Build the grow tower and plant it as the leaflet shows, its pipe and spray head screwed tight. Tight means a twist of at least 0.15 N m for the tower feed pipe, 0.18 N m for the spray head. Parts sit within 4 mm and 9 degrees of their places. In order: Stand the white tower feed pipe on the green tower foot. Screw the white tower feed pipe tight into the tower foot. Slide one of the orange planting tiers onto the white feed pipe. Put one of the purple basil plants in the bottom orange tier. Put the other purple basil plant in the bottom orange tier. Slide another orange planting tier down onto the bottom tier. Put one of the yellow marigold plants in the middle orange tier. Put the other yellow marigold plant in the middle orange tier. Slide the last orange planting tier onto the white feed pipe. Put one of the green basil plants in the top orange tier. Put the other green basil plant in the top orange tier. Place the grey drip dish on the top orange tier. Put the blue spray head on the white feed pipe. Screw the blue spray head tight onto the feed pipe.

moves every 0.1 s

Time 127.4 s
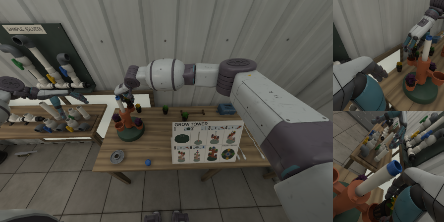C549 R434635389506597525403500523043t522526653i530588655m506589655e565560341 L361628363537591480452500412119t522514652i530370654m506370654e337580242

R499513499499500501500
R499514500t499511498
R500516500
R500516500
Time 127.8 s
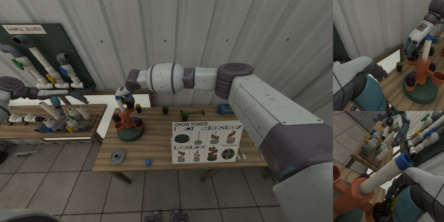C549 R434640388505597524403499523043t521525653i530588655m506589655e564564340 L361628363537591480452500412119t522514652i530370654m506370654e337580242

R500516499e499507499
R500514500e499505499
R500510500
R500506500
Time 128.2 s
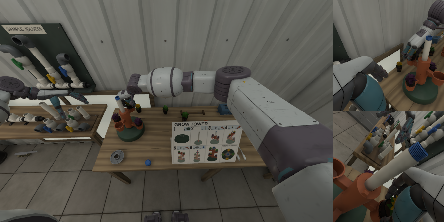C549 R434646388505597524403499523043t521525653i530587655m506589655e563567340 L361628363537591480452500412119t522514652i530370654m506370654e337580242

hold
hold
R500500500
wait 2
R500499500t501506499i500497499m500497499
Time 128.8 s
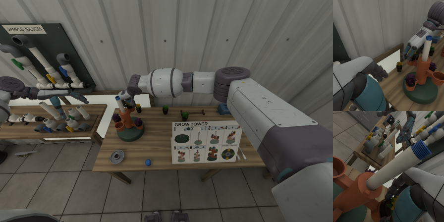C549 R434647388505597524403499523043t521525653i530587655m506589655e563567339 L361628363537591480452500412119t522514652i530370654m506370654e337580242

R500498500t501500500i500500501m500499500
Rt500499500i500501500m500501500
hold
Rt499500500i500501500m500501500
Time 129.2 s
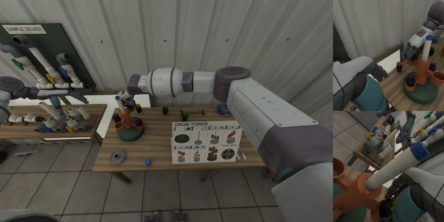C549 R434646388505597524403499523046t521523653i530589655m505591655e563567339 L361628363537591480452500412119t522514652i530370654m506370654e337580242

R500498500t500499500i500501500m500502500
R500492500t500495500i500505500m500505500
R501484501t500492500i500510500m500508500
R503473505t500490500i500512500m500510500
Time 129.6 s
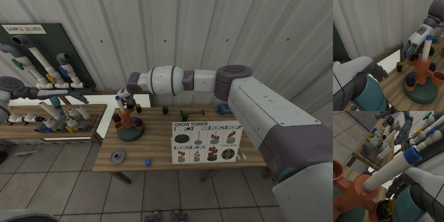C549 R434642388505597524403499523059t521517653i530597655m505598655e564566340 L361628363537591480452500412119t522514652i530370654m506370654e337580242

R506466510i500509500e506479503
R512465520t500497500e508478503
R518470530e509482501
R524482541e509491500
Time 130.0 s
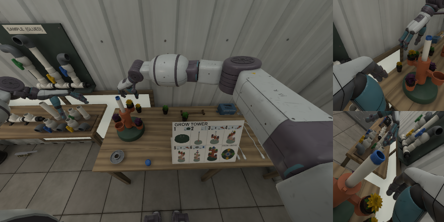C549 R439629397505597524403499523070t521513653i530603655m505603655e567558341 L361628363537591480452500412119t522514652i530370654m506370654e337581242

R526494546e506498499
R524517542
R519535532
R510549518501500499500
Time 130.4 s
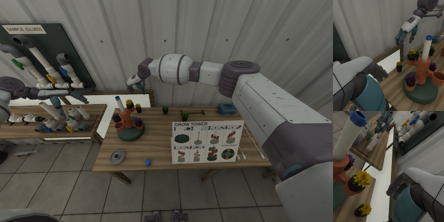C549 R448637413505597523403499523070t521513653i530603655m505603655e568562340 L361629363537591480452500412119t522514652i530370654m506370654e337580242

R504556508e491529496
R500556501e489527495
R500553500e490526495
R500540499
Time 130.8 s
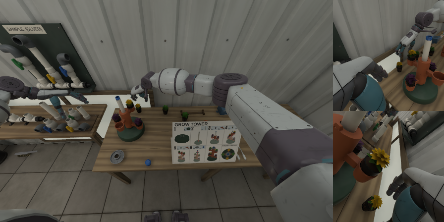C549 R449658414506597524403500523070t521513653i530603655m505603655e564573338 L361628363537591480452500412119t522514652i530370654m506370654e337580242

R500528499
R500512500
hold
hold
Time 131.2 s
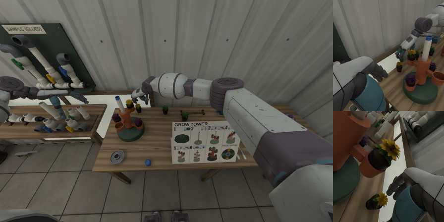C549 R449664413505597525403500523070t521513653i530603655m505603655e562577337 L361628363537591480452500412119t522514652i530370654m506370654e337580242

hold
hold
R498496501
R496494501
R489504501
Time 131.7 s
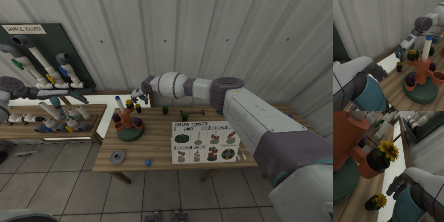C549 R448662414505597525403500523070t521513653i530603655m505603655e562577337 L361628363537591480452500412119t522514652i530370654m506370654e336580242

R484522500
R479534500
R478534503501501500500
R482529505e469515493
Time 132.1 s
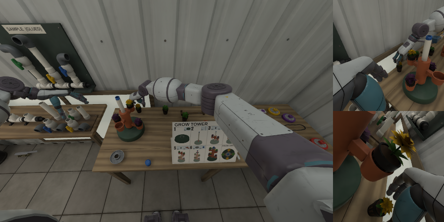C549 R441672414506597524403500523070t521513653i530603655m505603655e551584335 L361628363537591480452500412119t522514652i530370654m506370654e337580242

R488527504t500503500i500499500m500498500
R495522506t500507500i500495500m500494500
R499521504t500509500i500492500m500491500
R501516504t500511500i500490500m500489500
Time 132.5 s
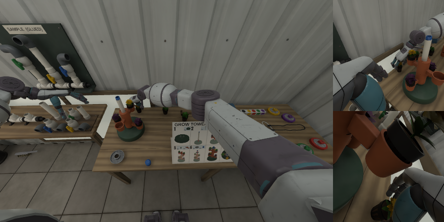C549 R438682416506597525403500524059t521519653i530598655m505597655e542590333 L361629363537591480452500412119t522514652i530370654m506370654e337581242

R501510503t500510500i500490500m500489500
R500506501t500508500m500494500
Rt500497500i500498500m500499500
Rt501502499i500497499m501498499
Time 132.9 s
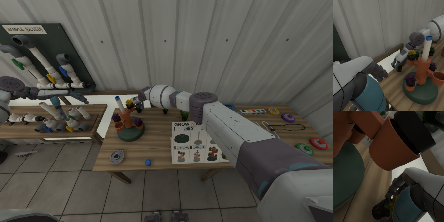C549 R438685417506597525403499524045t521524654i530591655m505590655e541591332 L361628364537591480452500412119t522514652i530370654m506370654e337581242

Rt501508498i499494498m501496498
Rt501513498i499493498
hold
Ri500493499m500496499
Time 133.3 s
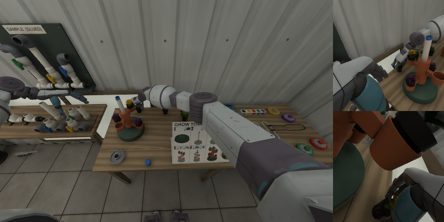C549 R438685417506597525403500524043t521525653i530589654m506589654e541591331 L361629363537591480452500412119t522514652i530370654m506370654e337580242

R500498501
R500493501
R500485501
R500476500
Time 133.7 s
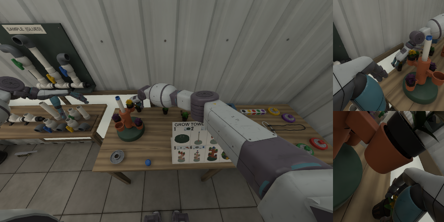C549 R438681417506597526403499524043t521525653i530589654m506589654e542590332 L361628363537591480452500412119t522514652i530370654m506370654e337580242

R500472499e511481509
R501476499
R500484500
R500493500
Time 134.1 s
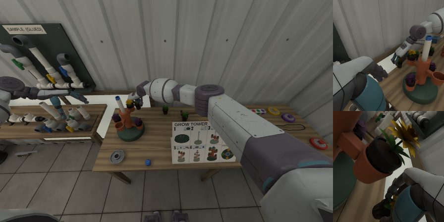C549 R438673417506597525403499524043t521525653i530589654m506589654e546584335 L361629364537591480452500412119t522514652i530370654m506370654e337581242

hold
hold
hold
hold
R499493498
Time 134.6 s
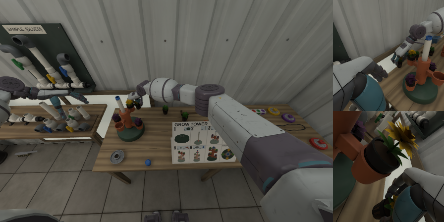C549 R438673417506597525403500524043t521525653i530589654m506589654e546584335 L361628363537591480452500412119t522514652i530370654m506370654e337580242

R499483497
R499467495
R499456492e516472509
R498446490e517466510
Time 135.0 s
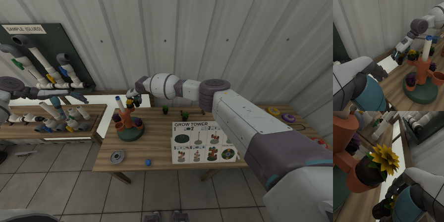C549 R437662415506597526403499524043t521525653i530589654m506589654e551577337 L361628363537591480452500412119t522514652i530370654m506370654e337580242

R498443490e516465509
R498443489e514467508
R498444490e512467507
R498442490
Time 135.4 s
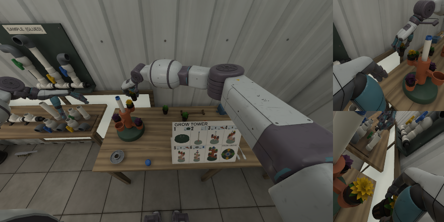C549 R437639411506596526403499524043t521525653i530589654m506589654e557563341 L361629363537591480452500412119t522514652i530370654m506370654e337581242

R498442490
R498442490e508468503
R498442490e506466502
R497442490e504466502
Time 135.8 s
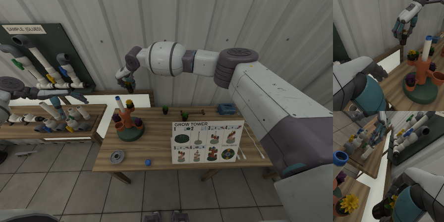C549 R436616407506596526403499524043t521525653i530589654m506589654e561550342 L361628363537591480452500412119t522514652i530370654m506370654e337580242

R498442490e504469501
R498443490e503470500
R499442490e502469499
R498442490e500468498
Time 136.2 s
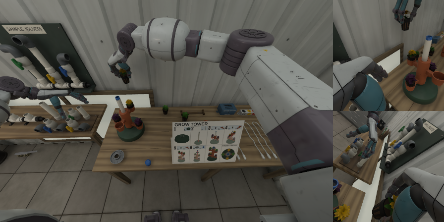C549 R435593403506597526403499524043t521525653i530589654m506589654e563538342 L361628363537591480452500412119t522514652i530370654m506370654e337580242

R498443490e499470498
R497442490e498469497
R498444488e498470496
R497447483e497471496
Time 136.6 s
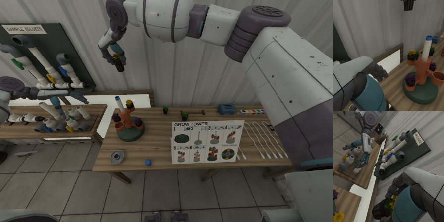C549 R434570399506597525403500524043t521525653i530589654m506589654e563525340 L361628363537591480452500412119t522514652i530370654m506370654e337580242

R496457477e500475496
R494486468e503486497
R493516461e507499499
R492536458e507508501
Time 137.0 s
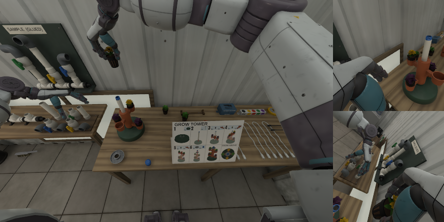C549 R432562387506596526403500524043t521525653i530589654m506589654e564519340 L361628364537591480452500412119t522514652i530370654m506370654e337581243

R493542459e505512503
R492541460e502512502
R492540460e500513502
R492541459e497514502
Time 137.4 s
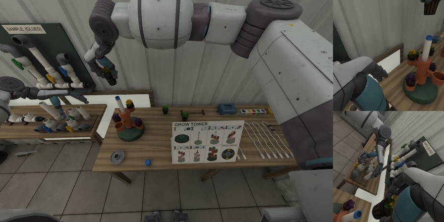C549 R429578371506596526403500524043t521525653i530589654m506589654e565524340 L361628364537591480452500412119t522514652i530370654m506370654e337580242

R493543459e496517503
R493542460e493518503
R493543462e492520503
R494548467e491525503
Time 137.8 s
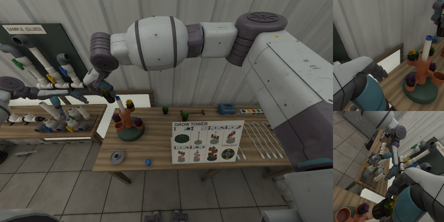C549 R426596355506597525403500524043t521525653i530589654m506589654e563531341 L361628363537591480452500412119t522514652i530370654m506370654e337580242

R495551474e491529503
R497554485e493533502
R499557493499499500500e495536501
R500556499e496536500
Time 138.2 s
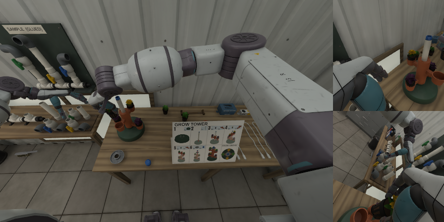C549 R425617347506597525403500523043t521525653i530589654m506589654e560544342 L361628363537591480452500412119t522514652i530370654m506370654e337580242

R500552500e497534499
R500540500500500500500
R500525500
R500511500
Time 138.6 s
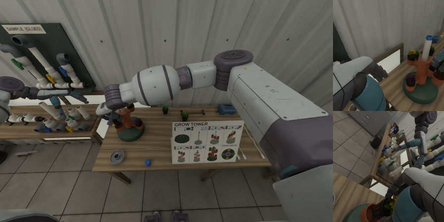C549 R425633347506597524403500523043t521525653i530589654m506589654e559554341 L361628363537591480452500412119t522514652i530370654m506370654e337580242

hold
hold
hold
R501504500
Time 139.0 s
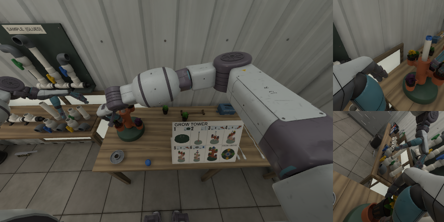C549 R425634347506597524403500523043t521525653i530589654m506589654e559555342 L361628363537591480452500412119t522514652i530370654m506370654e337580242

R501508500501500500500
R501513500
R500514500
R499516500
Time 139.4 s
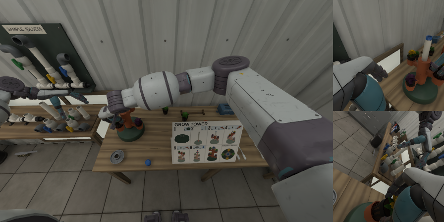C549 R425639347506597525403500523043t521525653i530589654m506589654e559559341 L361628363537591480452500412119t522514652i530370654m506370654e337580242

R499516500e497508499
R500515501
R500513501
R500511500
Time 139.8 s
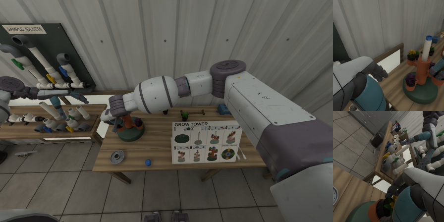C549 R425645347506597525403500523043t521525653i530589654m506589654e558562341 L361628363537591480452500412119t522514652i530370654m506370654e337580242

R500507499
hold
hold
R500500500
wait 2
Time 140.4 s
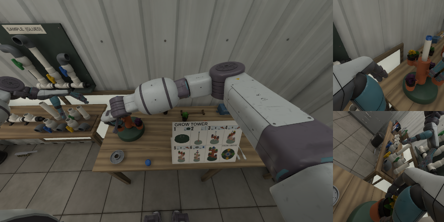C549 R425647347506597525403500523043t521525653i530589654m506589654e558564340 L361628363537591480452500412119t522514652i530370654m506370654e337580242

R500499500t501506499i500496500m500498500
R500498500t501500500i500499500m500499500
Rt500499500i500501500m500501500
hold
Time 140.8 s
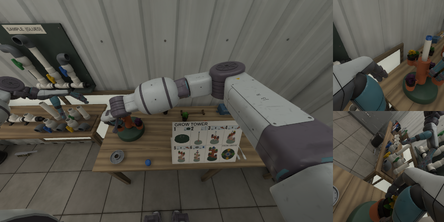C549 R425646347506597525403500523046t522523653i530590655m506590655e558563341 L361628363537591480452500412119t522514652i530370654m506370654e337580242

Rt499500500i500501500m500501500
R500498500t500499500i500501500m500502500
R500491500t500495500i500505500m500505500
R500482500t500492500i500508500m500509500
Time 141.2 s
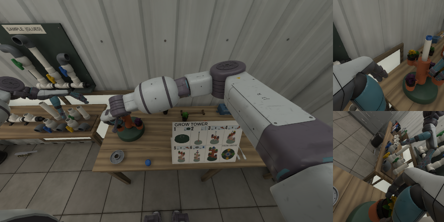C549 R425644347506597525403500523053t521520653i530594655m506594655e558563340 L361628363537591480452500412119t522514652i530370654m506370654e337580242

R501471500t500490500i500510500m500511500e502478503
R505464501t500501500i499500500m500500499
R514460503t500501500i499500500m500500499
R526464503t500498500i500503500m500503500
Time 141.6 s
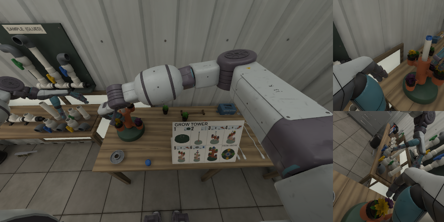C549 R429630348506597526403500523061t521517653i529598655m506598654e562554342 L361628363537591480453500412119t522514652i530370654m506370654e337580242

R541475506t500492500i500508500m500508500e540479497
R552486508t500491500i500509500m500509500e551484494
R559496509498502500500t500494500e557490490
R560499510496503500500e559494486
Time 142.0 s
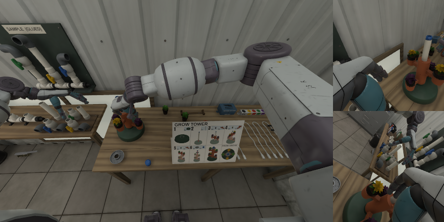C549 R449625350506597525403499524079t521508653i530608655m505608654e581547339 L361628363537591480453500412119t522514652i530370654m506370654e336580242

R559500511493505501500e559495482
R559500511490508502500e559497479
R560501510486511504500e559499476
R561501512485513505500e558500473
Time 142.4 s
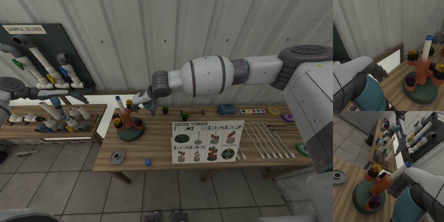C549 R472625354503599510406499535080t521508653i530608655m506608654e605546331 L361629363537591480453500412119t522514652i530370654m506370654e337581242

R560500512485513506500e557500470
R560500511485513506500e554502467
R560500511485512507500e552504464
R560500511485512508500e550504461
